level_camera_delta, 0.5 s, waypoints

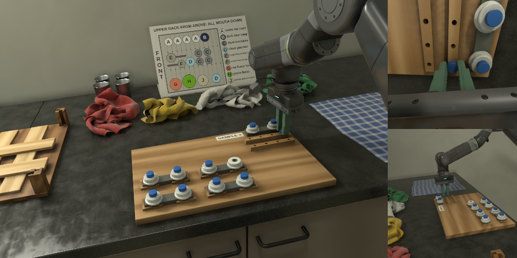R 226 468 830, 1 100 0, -32 0 95, 17. Base. Camera 1375, -4 48 88, 100 8 0

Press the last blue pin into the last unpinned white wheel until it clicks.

R464465466500500500483 B500500500
